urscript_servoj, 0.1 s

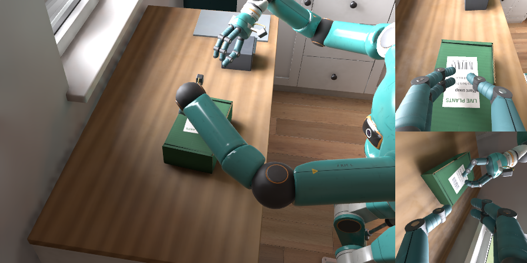R joints 60 59 3 105 91 -79 -21, 577 -209 191, 41 70 -58, 30 50 81, 35, tips 0 -27 146, 12 26 146, -12 25 147. L joints 108 42 -65 70 109 -64 42, 622 -47 109, 3 -63 -78, -100 4 -7, 20, tips 0 19 145, 12 -18 146, -12 -18 147. Torso joints 366. Base. Camera 457 860 951, 13 -69 -71, -98 -17 -1
servoj([1.0513, 1.0360, 0.0590, 1.8365, 1.5931, -1.3845, -0.3629]) # right
rq_move(184) # right
set_thumb([0.000, -0.027, 0.146]) # right
set_index([0.012, 0.026, 0.146]) # right
set_middle([-0.012, 0.025, 0.147]) # right
servoj([1.8803, 0.7391, -1.1284, 1.2257, 1.9034, -1.1208, 0.7365]) # left
rq_move(215) # left
set_thumb([0.000, 0.019, 0.145]) # left
set_index([0.012, -0.018, 0.146]) # left
set_middle([-0.012, -0.018, 0.147]) # left
set_torso([0.366])
set_base([0.000, 0.000, 0.0000])

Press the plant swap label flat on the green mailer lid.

servoj([1.0504, 1.0359, 0.0595, 1.8362, 1.5934, -1.3844, -0.3636]) # right
set_middle([-0.012, 0.026, 0.147]) # right
servoj([1.8859, 0.7355, -1.1324, 1.2214, 1.9004, -1.1273, 0.7408]) # left
rq_move(203) # left
set_thumb([0.000, 0.023, 0.145]) # left
set_index([0.012, -0.023, 0.146]) # left
set_middle([-0.012, -0.022, 0.146]) # left
set_base([0.000, 0.000, 0.0001])
